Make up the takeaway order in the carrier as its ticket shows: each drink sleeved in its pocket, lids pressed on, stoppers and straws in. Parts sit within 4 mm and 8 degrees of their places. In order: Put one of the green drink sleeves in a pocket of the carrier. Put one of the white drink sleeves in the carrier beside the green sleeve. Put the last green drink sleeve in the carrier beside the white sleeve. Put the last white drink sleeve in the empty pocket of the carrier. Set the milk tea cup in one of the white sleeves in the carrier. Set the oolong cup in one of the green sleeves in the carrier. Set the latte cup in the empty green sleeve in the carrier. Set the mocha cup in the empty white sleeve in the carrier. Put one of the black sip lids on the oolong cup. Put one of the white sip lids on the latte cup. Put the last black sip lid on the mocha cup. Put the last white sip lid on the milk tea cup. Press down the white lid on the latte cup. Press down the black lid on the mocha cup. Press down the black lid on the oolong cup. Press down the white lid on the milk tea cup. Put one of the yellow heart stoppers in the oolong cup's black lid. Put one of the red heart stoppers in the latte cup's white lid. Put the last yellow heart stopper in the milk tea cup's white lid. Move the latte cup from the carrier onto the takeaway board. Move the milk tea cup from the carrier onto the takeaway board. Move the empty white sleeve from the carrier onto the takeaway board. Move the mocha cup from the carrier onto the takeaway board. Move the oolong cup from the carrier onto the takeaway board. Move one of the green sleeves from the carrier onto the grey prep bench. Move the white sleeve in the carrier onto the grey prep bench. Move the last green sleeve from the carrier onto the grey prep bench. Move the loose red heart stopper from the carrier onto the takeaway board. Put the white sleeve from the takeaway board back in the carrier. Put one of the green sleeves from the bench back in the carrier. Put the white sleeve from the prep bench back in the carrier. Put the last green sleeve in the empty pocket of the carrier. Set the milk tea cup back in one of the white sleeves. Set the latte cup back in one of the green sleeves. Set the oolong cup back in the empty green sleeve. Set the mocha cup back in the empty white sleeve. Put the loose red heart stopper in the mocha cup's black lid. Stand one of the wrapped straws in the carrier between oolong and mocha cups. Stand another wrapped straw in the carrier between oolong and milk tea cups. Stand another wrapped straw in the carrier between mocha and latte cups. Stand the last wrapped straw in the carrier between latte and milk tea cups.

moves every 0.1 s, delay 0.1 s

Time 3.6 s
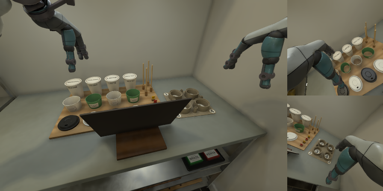C536 R584541339500600501488499599119t521486652i530630654m506630655e646463215 L435540362500600500511500401119t522514652i530370654m506370654e354534273

hold
B500502501
B501506503
B502513507
B502519510
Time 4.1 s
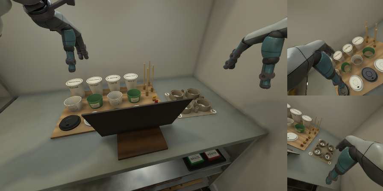C536 R584541339499600501488499599119t521486652i530630654m506630655e646463215 L435540362500600500511500401119t522514652i530370654m506370654e354534274

B503524513
B503529515
B503532516
B504534517
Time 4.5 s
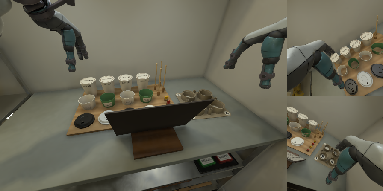C536 R584541339500600500488499599119t521486652i530630654m506630655e647463214 L435540362500600500511500401119t522514652i530370654m506370654e356534274

B504534518
B504534518
B503532517
B503530515
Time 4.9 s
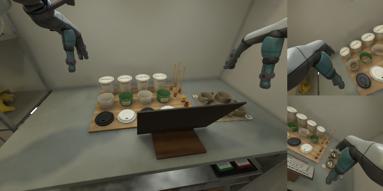C536 R584541339500600500488500599119t521486652i530630654m506630655e646463215 L435540362500600500511500401119t522514652i530370654m506370654e354534273

B503526513
B503521511
B502515508
B501508505
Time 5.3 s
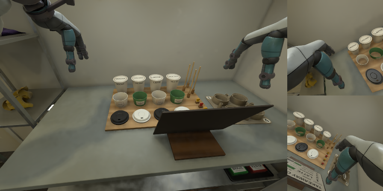C536 R584540339500600501488500599119t521486652i530630654m506630655e647463215 L435540362500600500511500401119t522514652i530370654m506370654e355534274

hold
hold
hold
hold
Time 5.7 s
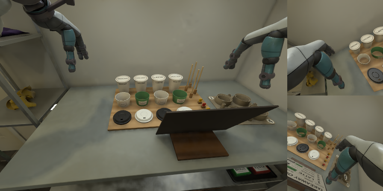C536 R584541339500600501488499599119t521486652i530630654m506630655e645463216 L435540362500600500511500401119t522514652i530370654m506370654e353534273

hold
hold
hold
hold
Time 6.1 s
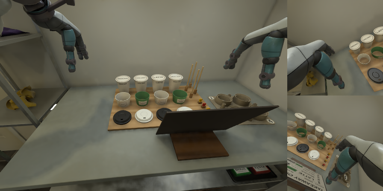C536 R584540339500600501488499599119t521486652i530630654m506630655e646463215 L435540362500600500511500401119t522514652i530370654m506370654e354534273

hold
R500497500e505503501 L500497500e502502502
R500492500e510505502 L500492500e504504504
R500487500e511502502 L500486500e505501505
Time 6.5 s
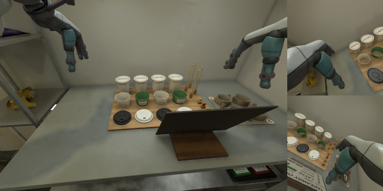C536 R584540339500600501488499599119t521486652i530630654m506630655e647464216 L435540363500600500511500401119t522514652i530370654m506370654e354535274

R500484499e510497503 L500483499e505496504
R500479499e510494502 L500479499e506492504
R500476500e509492502 L500476500e507489505
R500476500500500500500e507491502 L500476500e506488504
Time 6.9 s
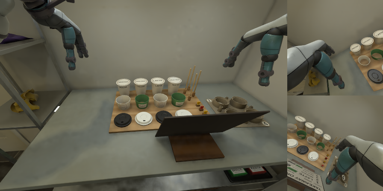C536 R584539341500600501488499599119t521486652i530630654m506630655e651471218 L435538364500600500511500401119t522514652i530370654m506370654e356541278

R500479500e506489501 L500479500e505487502
R500480500e505487502 L500480500e504486501
R500479500e504486502 L500479500501500500500e504485501
R500478500e503486501 L500478500e504485501
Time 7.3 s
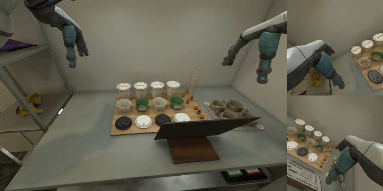C536 R584538343500600501488499599119t521486652i530630654m506630655e653475221 L435537366500600500511500401119t522514652i530370654m506370654e358544281

R500481500e503486501 L500480500e504485501
R500481500501500500500e503486501 L500482500e504485501
R500479500e503485501 L500480500e504484501
R499480500e502483501 L500479499e504482500
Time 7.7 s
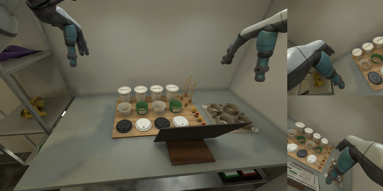C536 R584538345500600502488498599119t521486652i530630654m506630655e654477224 L435537368500600501511501401119t522514652i530370654m506370654e359546283

R500480500e502483501 L500480499e503482500
R500479500e502484501 L500479500e504482500
R500478500e502483501 L500478500e504482500
R500480500e502482501 L500480500e503482499
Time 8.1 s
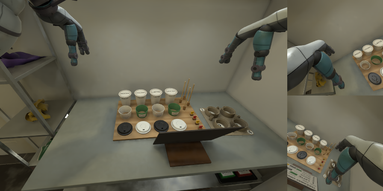C536 R583538347500600502488498599119t521486652i530630654m506630655e655480227 L434537371500600501511501401119t522514652i530370654m506370654e361548286

R500479500e502482500 L500479500e503482498
R500480499e502482500 L500479499e504482498
R500479499e502480499 L500478499501500501500e504481498
R500478499e501479499 L501479500e504480497
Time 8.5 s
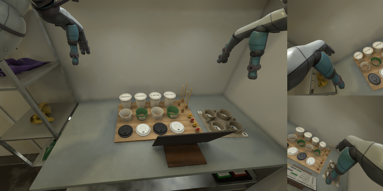C536 R583539350500600502488498599119t521486652i530630654m506630655e655482230 L434538374500600501511501401119t522514652i530370654m506370654e362550289

R500479500e501479499 L501479500e504480496
R500480500e501479499 L500480499e504481495
R500480500501500500500e501478499 L499480500e504481495
R500479500e500477499 L499479500e505480494
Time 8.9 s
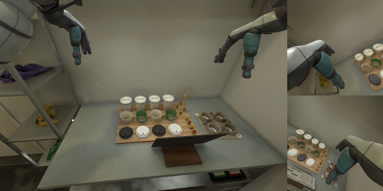C536 R582540355500600502488498599119t521486652i530630654m506630655e655483235 L433539378499600502511502401119t522514652i530370654m506370654e363552292

R500480500e500476499 L500479500e505480493
R500481500e499476500 L501481500e506482493
R500484500e498476500 L500485500e507484492
R500489501499500500500e498476501 L500490501499500500500e507486490
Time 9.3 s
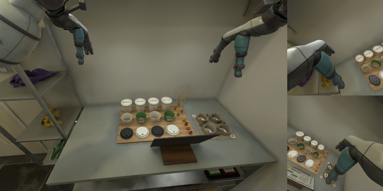C536 R582543363500600502488498599119t521486652i530630654m506630655e654484242 L433542386500600502511502401119t522514652i530370654m506370654e365555297

R499494502e498482503 L499495502e507491492
R499499502499500500500 L500501502e506500497
R500504502 L500507502499500500500e504508501
L500502502
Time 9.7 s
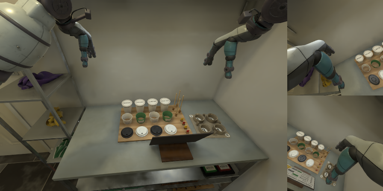C536 R581549370500600500488500599119t521486652i530630654m506630655e652483251 L432548394500600500511500401119t522514652i530370654m506370654e367558301

hold
hold
hold
hold
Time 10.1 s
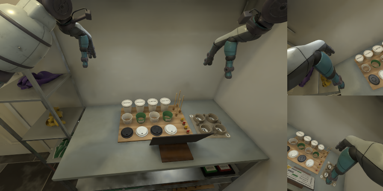C536 R581549370500600501488499599119t521486652i530630654m506630655e652483250 L432548393500600500511500401119t522514652i530370654m506370654e367559301

R501499500
R503500501500501500500
R505500501500502501500
R508500499500502501500
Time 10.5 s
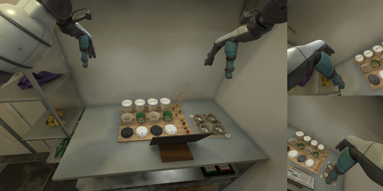C536 R581549370500600501489499599119t521486652i530630654m506630655e652483250 L432548393500600500511500401119t522514652i530370654m506370654e367559301

R510500498500502501500 L500498499
R512500499500503501500
R514502500500504502500
R515503499500505502500
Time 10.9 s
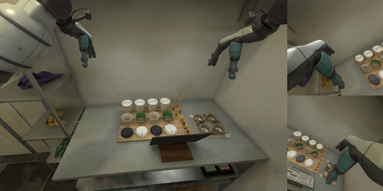C536 R586549370498600500493499600119t521486652i530630654m506630655e654486249 L432548393500600500511500401119t522514652i530370654m506370654e367559301

R517504499500506502500
R519504499500506503500
R520505498499506503500
R521507498499506503500
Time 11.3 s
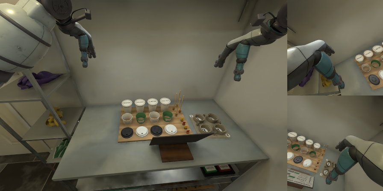C536 R594551369493600500502500600119t521486652i530630654m506630655e658491245 L432548393500600500511500401119t522514652i530370654m506370654e367559301

R521508498499507503500
R522510498499508504500
R522511498499508504500
R521513498499507504500
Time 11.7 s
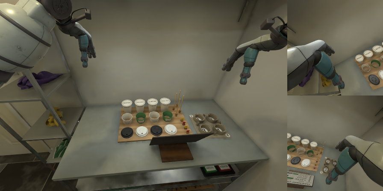C536 R603556368487599500513502599119t521486652i530630654m506630655e662498241 L432548393500600500511500401119t522514652i530370654m506370654e367559301

R520514498499507505500e508519493
R520517498498508505500e509522493
R519519498498508505500e509524495
R517520499498508505500e508524497
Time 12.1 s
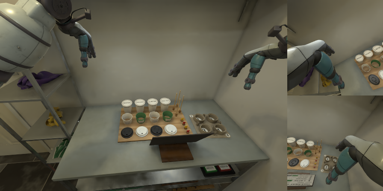C536 R611562367479598500524506597119t521486652i530630654m506630655e666506237 L432548393500600500511500401119t522514652i530370654m506370654e367559301

R514521500498508505500e508525498
R512524500497507505500e507526501
R510524501497507505500e506526502
R506526502497507505500e506528503
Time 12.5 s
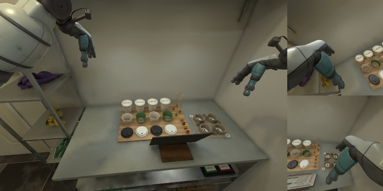C536 R617572367471596499534512593119t521486652i530630654m506630655e669518236 L432548393500600500511500401119t522514652i530370654m506370654e367559301

R503527503497506505500e505529506
R500527504497506505500e504529508
R498528505496506505500e503530511
R494528506496505505500e502528512
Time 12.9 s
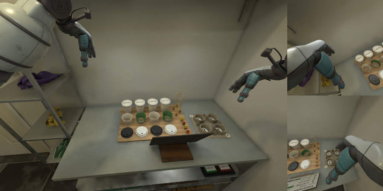C536 R618584369463593498542519589119t521486652i530630654m506630655e671530238 L432548393500600500511500401119t522514652i530370654m506370654e367559301

R490528507496504504500e501525513
R487527508496504504500e499525517
R485526509496504503500e497526519
R483525510496503502500
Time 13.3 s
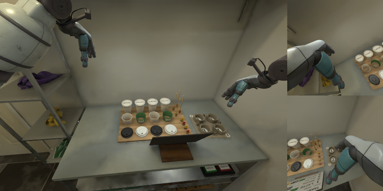C536 R613596372456590494546528584119t521486652i530630654m506630655e672542245 L432548393500600500511500401119t522514652i530370654m506370654e367559301

R480523511496502502500
R478523511496502502500e495517523
R476521511497502501500e494515523
R473519512497502500500e492513527
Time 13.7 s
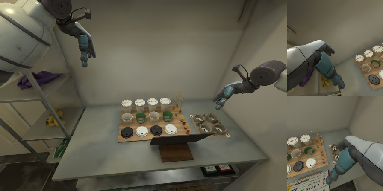C536 R604606376453588491548534581119t521486652i530630654m506630655e670551254 L432548393500600500511500401119t522514652i530370654m506370654e367559301

R472518512496501500500e491512528
R474515513497501499500e491508527
R474514512497501498500e490505528
R474511512498501497500e489502528
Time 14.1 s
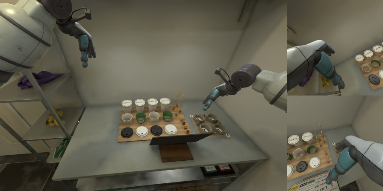C536 R592614381453587487550538578119t521486652i530630654m506630655e666556266 L432548393500600500511500401119t522514652i530370654m506370654e367559301

R475509512499500497500e488500528
R476507511499500496500e488498527
R478506511499501495500e487496527
R479503512499501495500e486493527
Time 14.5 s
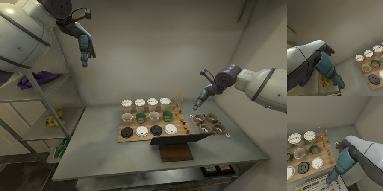C536 R582617386458589485552537577119t521486652i530630654m506630655e661556278 L432548393500600500511500401119t522514652i530370654m506370654e367559301

R481503511499500495500e486491526
R482502510500500494500e486490524
R484500511501501493500e486488523
R486497511501501493500e486485522
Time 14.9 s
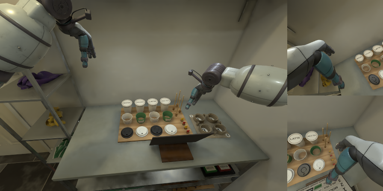C536 R574619391465593485556533576119t521486652i530630654m506630655e655553290 L432548393500600500511500401119t522514652i530370654m506370654e367559301

R488499509501501494500e487486520
R490495510502501494500e488485517
R493494510502501493500e487484516
R494494509502501493500e486483516
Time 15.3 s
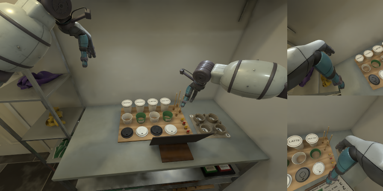C536 R569617396474596487560526576119t521486652i530630654m506630655e649546298 L432548393500600500511500401119t522514652i530370654m506370654e367559301

R495494508502501493500e488483514
R496494508502501493500e488484513
R497492509503501494500e489484511
R499490509503502494500e490483509
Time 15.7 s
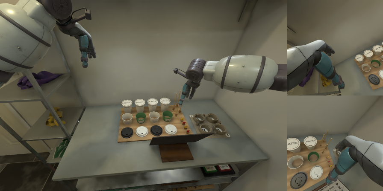C536 R568615400484598491563517575119t521486652i530630654m506630655e644539305 L432548393500600500511500401119t522514652i530370654m506370654e367559301

R500493507502502494500e490485509
R501492507502501495500e491486507
R501492507503501495500e492486506
R501493506503501495500e493488505
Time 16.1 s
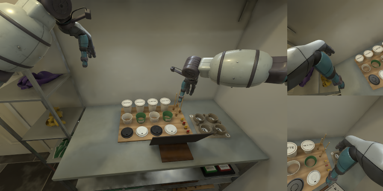C536 R568611404491600495566509574119t521486652i530630654m506630655e639532308 L432548393500600500511500401119t522514652i530370654m506370654e367559301

R501494505502501496500e493489505
R501492505502501497500e494489503
R502494503501501497500e495491503
R502496502501501497500e495492503
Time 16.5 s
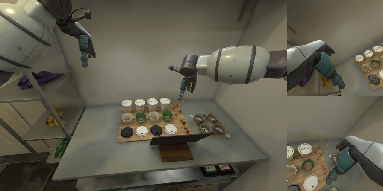C536 R569608406497600499568503573119t521486652i530630654m506630655e637527310 L432548393500600500511500401119t522514652i530370654m506370654e367559301

R501497502
R500495503501500499500
R501499501501500499500
hold
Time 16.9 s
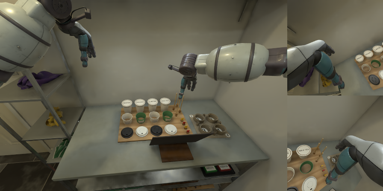C536 R569606407500600500568500573119t521486652i530630654m506630655e635525311 L432548393500600500511500401119t522514652i530370654m506370654e367559301

hold
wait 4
Ri501500500m501500500
Ri503500500m502500500
Ri503500500m503500500
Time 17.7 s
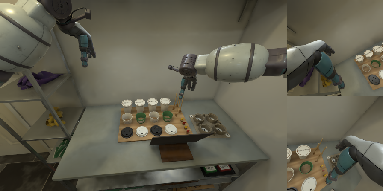C536 R570606407500600500568500573119t521486652i530629654m506630655e635525311 L432548393500600500511500401119t522514652i530370654m506370654e367559301

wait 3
Ri501500500
Rt500501500i501496501m500499500
R498496502t500504501i500493501m500495500
R494493504t500507501i500493501m500492500
R486499509t500508501i500495500m500495500
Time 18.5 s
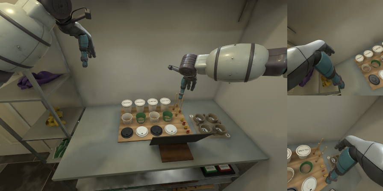C536 R569606407500600500568500573119t521488652i534625655m509629654e635525311 L432548393500600500511500401119t522514652i530370654m506370654e367559301

R477510514m500495500e477499520
R470522519t500506501i500498500
R467530521t500501500i500500499m500499500
R471540518i500500499m500499500e469516526
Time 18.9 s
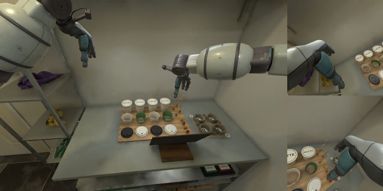C536 R560609413500600500568500573104t522496653i534620655m509621654e626525319 L432548393499600500511500401119t522514652i530370654m506370654e367559301

R480547513500500500500i500501500e474519521
R489551507e482524515
R495553503e487526511
R498555500i500499500e489527509
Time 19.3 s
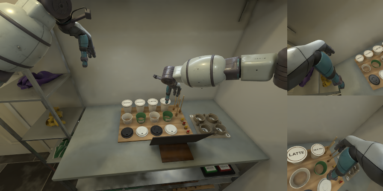C536 R551629419500600499568501573104t522497653i534621654m509621654e615534328 L432548393500600500511500401119t522514652i530370654m506370654e368559301

R500554500e491527507
R500550500e491526506
R500545499e492524505
R501533499e494518503
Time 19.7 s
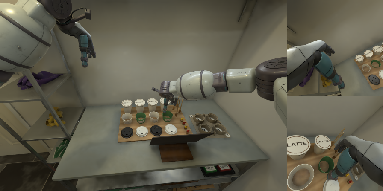C536 R550653419500600499568501573103t522497653i534620654m509621654e610545332 L432548393500600500511500401119t522514652i530370654m506370654e367559301

R501522499e495512502
R501509500
R500504499
hold
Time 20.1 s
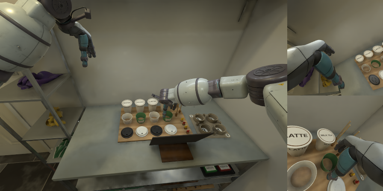C536 R550663419500600499568500573103t522497653i534620654m509621654e607551333 L432547393500600500511500401119t522514652i530370654m506370654e367559301

hold
hold
hold
R498502501t500501500i500498500m500499500
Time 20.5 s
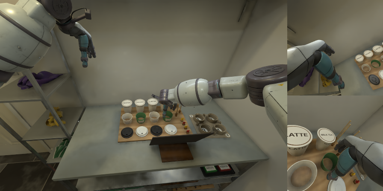C536 R550664419500600500568500573103t522497653i534620654m509621654e607551333 L432548393500600500511500401119t522514652i530370654m506370654e367559301

R497506503t500504500i500495500m500495500
R497514502t500508500i500492500m500492500
R499520501t500510500i500490500m500490500
R500519500501500500500t500505500i500494500m500495500
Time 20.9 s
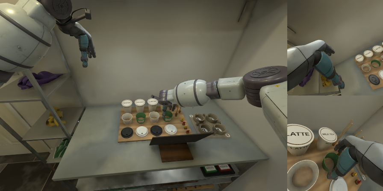C536 R549667420500600499568501573094t522501653i533615654m509616654e606553334 L432548393500600500511500401119t522514652i530370654m506370654e367559301

R501513500t500504500i500495500m500495500
R501506500t499500500i500499500m501500500
R500502500t500503500i500498500m500498500
Rt499500500
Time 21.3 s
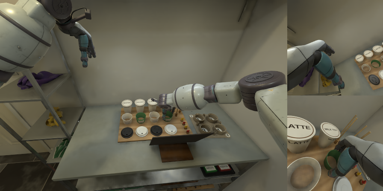C536 R549673420500600500568500573081t522507653i533607654m509609654e605557334 L432548393500600500511500401119t522514652i530370654m506370654e367559301

Rt500499500m500499500
Rt500503500i500497500m500498500
R500498500t500507500i500496500m500496500
R500489500t501510500i500495500m500495500e501490501
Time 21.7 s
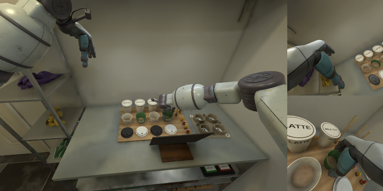C536 R549673420500600500568500573080t521507653i533606654m509608654e605557334 L432548393500600500511500401119t522514652i530370654m506370654e367559301

R500477500
R500462500i500494500m500497500
R500452500t500504500i500495500m500498500e511473495
R500445500t500503500i500496500m500499500e511469494
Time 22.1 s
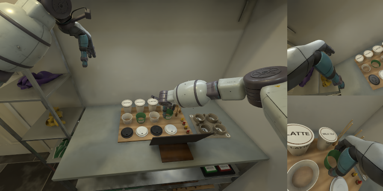C536 R549663419500600501568500573074t521511653i534605654m509605655e607551333 L432548393500600500511500401119t522514652i530370654m506370654e367559301

R500445499t500502500i500497500e511470493
R505447498t500501500i500498500e514473491
R511450497m500501500e517475488
R523459494t500501500e524480483
